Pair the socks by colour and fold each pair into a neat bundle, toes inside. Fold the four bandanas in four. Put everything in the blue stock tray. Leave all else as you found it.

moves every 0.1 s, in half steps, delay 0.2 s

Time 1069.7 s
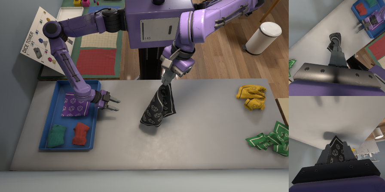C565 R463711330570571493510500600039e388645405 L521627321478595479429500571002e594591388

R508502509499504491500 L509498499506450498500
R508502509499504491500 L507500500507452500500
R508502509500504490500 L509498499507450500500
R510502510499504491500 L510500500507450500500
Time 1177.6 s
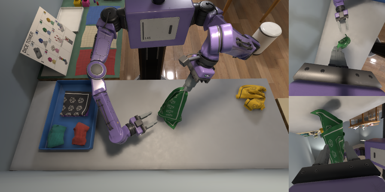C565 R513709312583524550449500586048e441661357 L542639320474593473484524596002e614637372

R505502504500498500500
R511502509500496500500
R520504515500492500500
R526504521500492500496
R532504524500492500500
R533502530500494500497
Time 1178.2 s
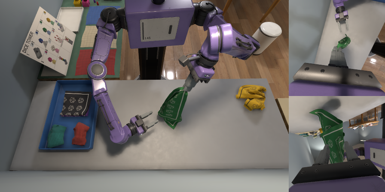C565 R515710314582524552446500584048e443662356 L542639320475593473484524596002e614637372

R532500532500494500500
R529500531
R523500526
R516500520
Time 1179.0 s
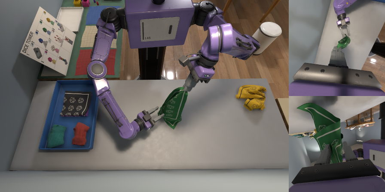C565 R523710322580524556443500582041e442660356 L543639320474593473484524596002e614637372

hold
hold
hold
R500500500500500500490
hold
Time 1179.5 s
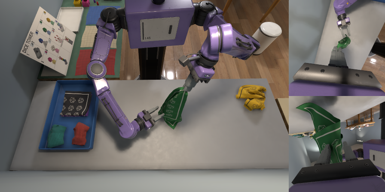C565 R524710322580524556443500582041e442660356 L543639320474593473484524596002e614637372

hold
hold
R500500500500500500493
hold
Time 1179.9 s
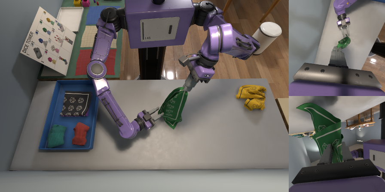C565 R524710322580524556443500582031e442660356 L542639320474593473484524596002e614637372

R500500500500500500492
hold
R501498502500500500493
hold
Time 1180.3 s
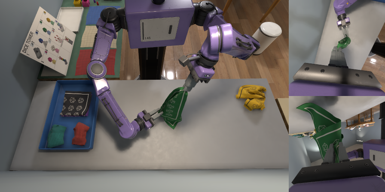C565 R524710322580524556443500582016e442660356 L542639320474593473484524596002e614637372

R500498500500500500495
R500500500
hold
hold
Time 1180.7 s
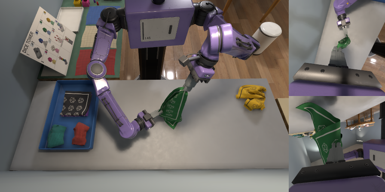C565 R524710322580524556443500582002e442660356 L542639320474593473484524596002e614637372

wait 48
R491498501498502504500 L501500502
R481494501495506506500e461486507 L502500503501502502500
R467488501491512511500 L505500507502502503500
R456484504489516515500 L504500509503504505500
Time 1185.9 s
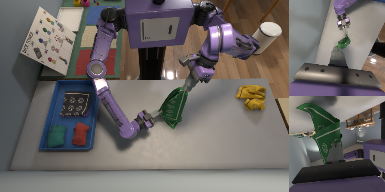C565 R523710322580525555444500583002e440659357 L543639320474593473484524596002e614638372

R449480506489518520500 L505500511503504505500
R444476510489520522500 L507500514503506505500
R442472511489522522500 L510502515505506507500
R440468512489522522500 L510502518505506507500
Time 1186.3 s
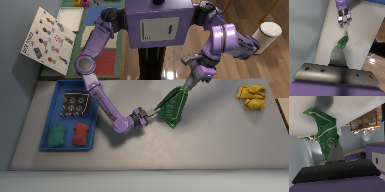C565 R515707323582537545452500588002e427652360 L543639322471592475486522597002e615639373

R440466515487522524500 L508504519505506507500
R438462519488522525500 L508504521506506505500e517506510
R437458524491522528500 L509506523506506505500e522504514
R436454530490522531500 L510508525507508507500e522502514
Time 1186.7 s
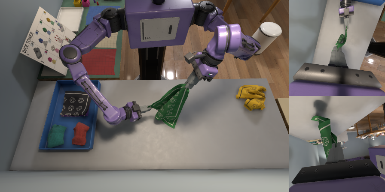C565 R505702325581550531464500593002e413641368 L545640324467592478489519597002e618641374

R437450536491520533500e458456548 L511510526507508507500e526506516
R439446538490520534500e444444578 L511510529507508507500e526508516
R442444540492520535500e467464554 L512512531509508506500e524508517
R446440542492520535500e459454575 L510512532509508506500e523508518
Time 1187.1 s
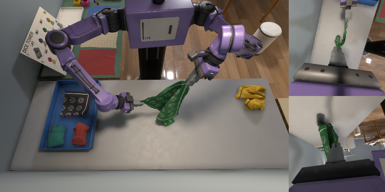C565 R495694330574565519475500597002e402632380 L547641328463591483492515599002e622642376

R454436539495518535500e470458565 L510512532509508506500e524508517
R459436538496516537500 L510514532509508506500e524510517
R466432536497516538500 L512514531508508504500e524510517
R469428536497514538500 L512514531508508504500
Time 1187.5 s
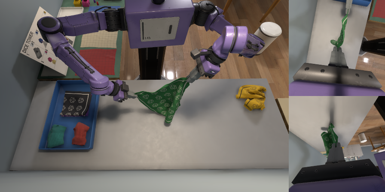C565 R487684337562578508486500599002e396625391 L548644334459591489496510599002e626643379

R472424534499514540500 L512516531508508504500
R473420535499514540500 L511518534508508504500e525512522
R475416534500514542500 L511520534508506504500e527506525
R478414535500514542500e524442513 L511520534508506504500e529500528
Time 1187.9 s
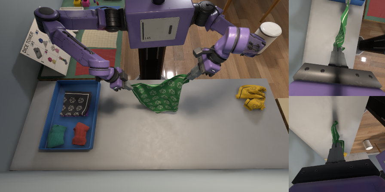C565 R482672342544590502495500600002e396618397 L550646339457590494500506600002e629645382

R484412533501512543500e529446499 L511518534508506504500e528500529
R488416532501510540500e530454491 L510518532508506504500e525502526
R491428526501508536500e532458487 L508516526507506503500e520504522
R495442521502506528500e528466488 L506512520505504504500
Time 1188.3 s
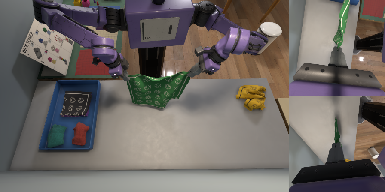C565 R480658348523597499502500600002e400609399 L552649344454589499503502600002e634645387

R498464511501504519500e521478488 L504508512
hold
hold
hold
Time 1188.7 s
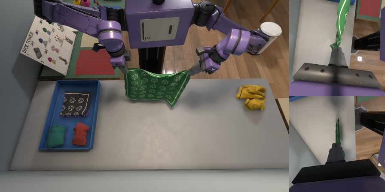C565 R479651351511599499505500600002e403605397 L553651347453588502505500600002e636646389

hold
hold
hold
hold
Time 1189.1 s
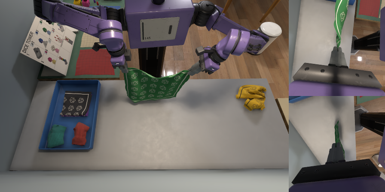C565 R479651350510599499505500600002e404605397 L552651347453588502505500600002e636646389

hold
hold
hold
hold
